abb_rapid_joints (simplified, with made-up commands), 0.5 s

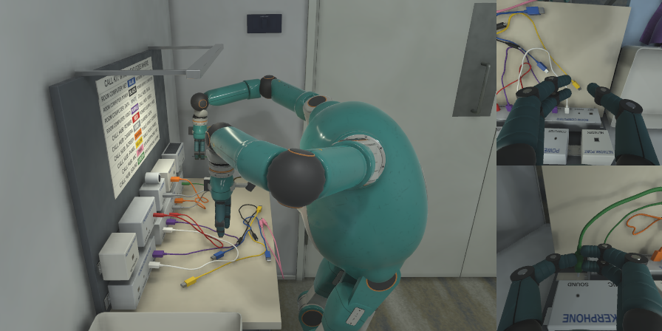R joints 86 84 -73 93 97 -80 -65, 500 -397 124, 5 1 -100, -6 100 0, 4, tips 0 -11 128, 12 10 130, -12 9 130. L joints 100 85 -74 131 102 -85 -22, 363 238 182, 4 0 -100, 1 100 0, 23, tips 0 20 145, 12 -20 146, -12 -19 147. Torso joints 461. Base. Camera 284 1058 682, 1 -93 -38, -100 -1 -1
T_ROB_R: MoveAbsJ [85.6,84.4,-73.4,93.2,97.0,-79.9,-65.3], v10, fine, tool0;
T_ROB_R: g_MoveTo 3.6;
T_ROB_R: Set_thumb [0.0,-11.2,128.2];
T_ROB_R: Set_index [11.5,9.6,129.9];
T_ROB_R: Set_middle [-11.5,9.4,129.7];
T_ROB_L: MoveAbsJ [99.8,85.3,-73.6,130.9,102.2,-84.5,-22.4], v10, fine, tool0;
T_ROB_L: g_MoveTo 22.9;
T_ROB_L: Set_thumb [0.0,20.5,145.1];
T_ROB_L: Set_index [11.5,-19.9,146.3];
T_ROB_L: Set_middle [-11.5,-19.2,146.6];
Set_torso [460.9];
Set_base [0.0,0.0,0.0];

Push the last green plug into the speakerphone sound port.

T_ROB_R: MoveAbsJ [88.4,80.7,-75.3,86.5,97.5,-81.2,-68.5], v60, fine, tool0;
T_ROB_R: g_MoveTo 0.0;
T_ROB_R: Set_thumb [0.0,6.4,116.0];
T_ROB_R: Set_index [11.5,-6.3,119.6];
T_ROB_R: Set_middle [-11.5,-5.6,120.7];
T_ROB_L: MoveAbsJ [99.6,85.2,-73.8,130.7,102.1,-84.4,-22.6], v10, fine, tool0;
T_ROB_L: g_MoveTo 23.1;
T_ROB_L: Set_thumb [0.0,20.6,145.1];
T_ROB_L: Set_index [11.5,-20.0,146.3];
T_ROB_L: Set_middle [-11.5,-19.3,146.6];
Set_torso [461.7];
Set_base [0.1,0.0,0.0];
